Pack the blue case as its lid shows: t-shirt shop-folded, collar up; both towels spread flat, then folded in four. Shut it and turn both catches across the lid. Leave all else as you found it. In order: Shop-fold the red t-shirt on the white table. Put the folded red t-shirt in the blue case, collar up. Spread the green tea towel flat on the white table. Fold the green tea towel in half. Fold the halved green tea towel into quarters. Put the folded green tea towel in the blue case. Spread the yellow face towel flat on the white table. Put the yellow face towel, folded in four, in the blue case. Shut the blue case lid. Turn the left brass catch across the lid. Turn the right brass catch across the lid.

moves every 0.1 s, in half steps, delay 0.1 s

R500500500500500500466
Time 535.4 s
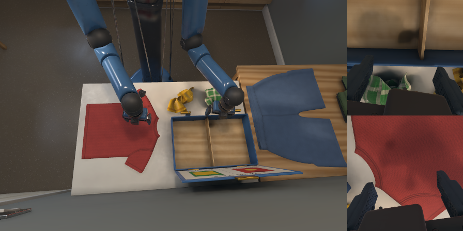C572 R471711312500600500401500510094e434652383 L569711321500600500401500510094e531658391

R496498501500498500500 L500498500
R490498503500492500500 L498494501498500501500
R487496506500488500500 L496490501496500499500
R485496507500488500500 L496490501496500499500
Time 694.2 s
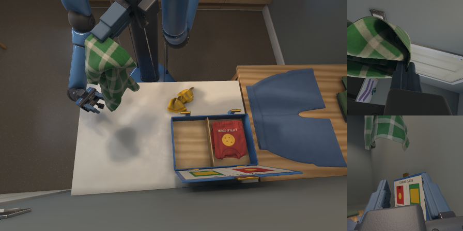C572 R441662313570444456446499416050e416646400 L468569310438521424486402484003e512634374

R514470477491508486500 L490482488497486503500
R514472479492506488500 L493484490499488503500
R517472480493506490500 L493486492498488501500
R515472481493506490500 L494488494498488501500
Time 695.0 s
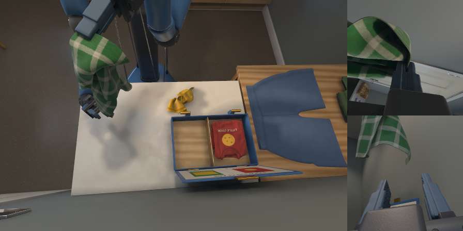C572 R447651304555428457438499422050e418645394 L465563306453518414492402484003e502630373

R508486491496504495500 L497494499498494501500
R505492494 L499496498
hold
hold
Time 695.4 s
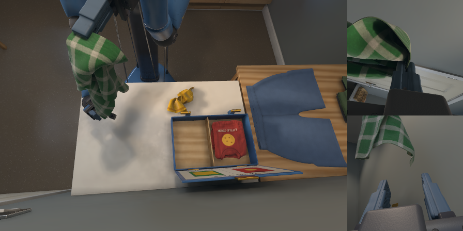C572 R449648302552426457436500423050e419644392 L464562305456517412492401485003e500630374

hold
hold
hold
hold
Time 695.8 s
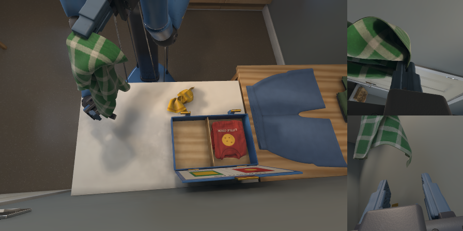C572 R449648302552426457436500423050e419644392 L464562305456517412492401485003e500630373

hold
R503494495497500497492
R507488487493500492500
R511480482492500488500
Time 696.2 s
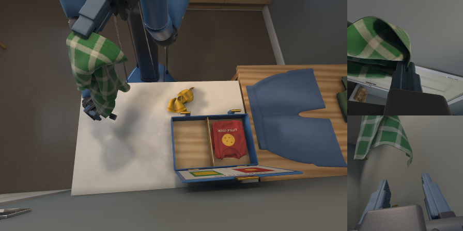C572 R449647301551424459436499423050e419644391 L464562305456517412492401485003e500630373

R512476479490500487500
R512472479487500485500
R514468479487500485496
R516466483491500490500
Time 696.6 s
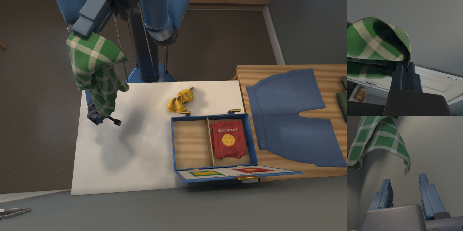C572 R452642297542416465436500423038e422641380 L464562305456517412492401485003e500630373

R516464485496500495500
R515466487
R514468491
R511474495
